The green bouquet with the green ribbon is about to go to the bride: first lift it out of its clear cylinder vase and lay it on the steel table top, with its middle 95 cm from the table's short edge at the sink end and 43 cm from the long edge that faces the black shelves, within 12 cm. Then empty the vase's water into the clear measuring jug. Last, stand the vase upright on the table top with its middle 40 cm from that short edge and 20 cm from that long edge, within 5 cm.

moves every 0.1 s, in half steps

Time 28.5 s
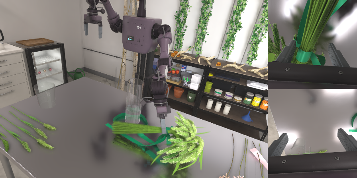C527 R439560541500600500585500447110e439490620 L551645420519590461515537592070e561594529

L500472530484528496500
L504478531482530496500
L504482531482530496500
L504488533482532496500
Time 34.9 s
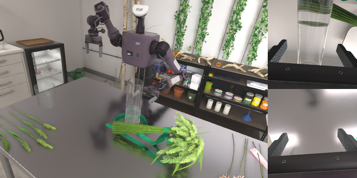C527 R440591541500600500585500447110e440521620 L524637482440500420580500440110e615638596

hold
hold
hold
R498500516 L488500486
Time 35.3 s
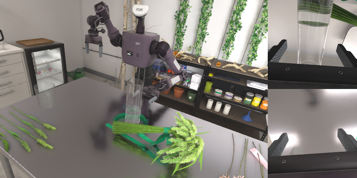C527 R440591542500600500585500447110e440521620 L523637482440500420580500440110e615639596

R498500532 L474500468498500500500
R495500554 L463498457
R494500572 L460498452
R495498586 L462498455
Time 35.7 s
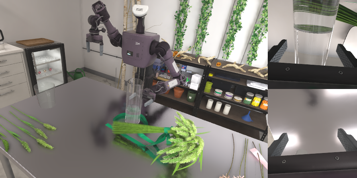C527 R439591554500600500585500447110e433520629 L515637471440500420580500440110e609644585

R496498590e468500574 L467498457
R497498586e474502571 L474498466
R498500578e478506562 L479498473
R498500560 L485498480
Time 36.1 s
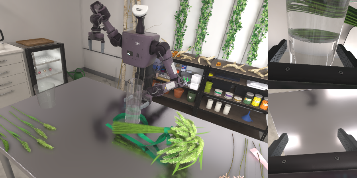C527 R438591570500600500585500447110e427521646 L510637464440499420580500440110e602647577

R497500540 L488500486
R499500520 L493500493
hold
R502498502
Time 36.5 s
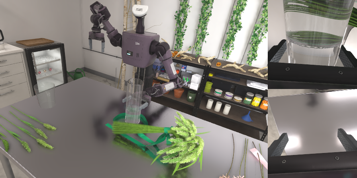C527 R438591575500600500585500447110e425522650 L508637462440500420580500440110e600647574

hold
hold
hold
R499500504
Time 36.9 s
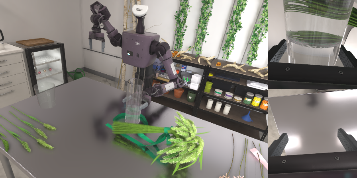C527 R438591575500600500585500447110e425522650 L508637462440500420580500440110e600647574

R499500506
hold
hold
hold
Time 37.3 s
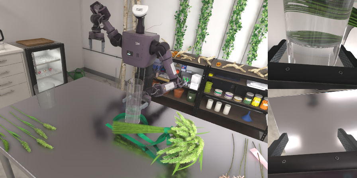C527 R438591575500600500585500447110e425522651 L508637462440500420580500440110e600647574

L502498502500500500460
L502498502500500500460
L500498502500500500460
hold
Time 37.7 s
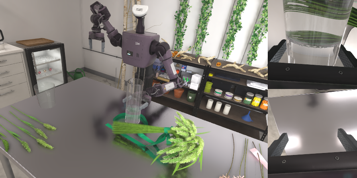C527 R438591575500600500585500447110e425522651 L508637462440500420580500440110e600647574

hold
L500498502500500500460
L500498502500500500460
L500498502500500500490
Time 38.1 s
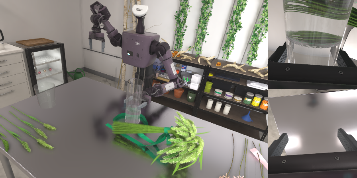C527 R438591575500600500585500447110e425522651 L508637462440500420580500440090e600647574

L500498502500500500490
L500498502500500500490
hold
hold
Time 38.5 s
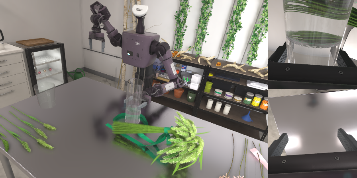C527 R438591575500600500585500447110e425522651 L508637462440500420580500440090e600647574

hold
hold
L500486502
L497472504498500498500
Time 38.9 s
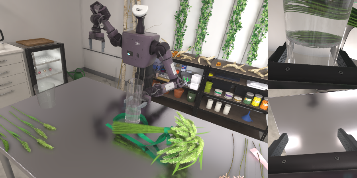C527 R438591575500600500585500447110e425522651 L508637462440501420580500440090e600647574

L491452505496500497500
L481434506493500495500
L460432511489500490500
L440442512486500486500
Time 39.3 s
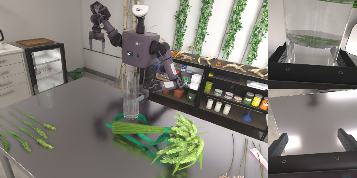C527 R438591575500600500585500447110e425522651 L502626463440501420580491441090e599647570

L420462512484500482500
L408478512483502478500
L403492513481502475500
R501498504 L403498513481500475500
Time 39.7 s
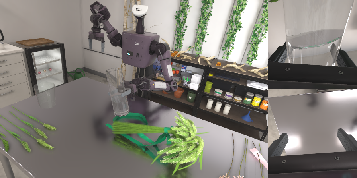C527 R438591575500600500585500447110e425522651 L482624464440501420576469443090e587648561

L405502514481500475500
L407502514481502475500
L408504510481502475500
L410504508481502475500
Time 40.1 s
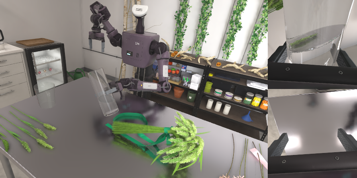C527 R438591575500600500585500447110e425522651 L461626465440501420568447449090e571649555

L410502508481500473500
L412500506481500473500
L415496505479502473500
L415496503479502473500
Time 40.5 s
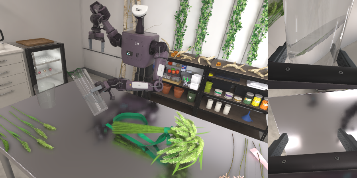C527 R438591575500600500585500447110e425522651 L442628466440501420555428458090e556645549

L413492503481500475500
L413488503481500475500
L413484503479502473500
L413484501481502475500
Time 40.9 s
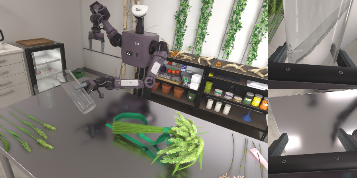C527 R437591575500600500585500447110e425522651 L422627465440501420540414469090e539637546

L419484501483500478500
L425488502487500480500
L437490504490500485500
L451492506491500489500
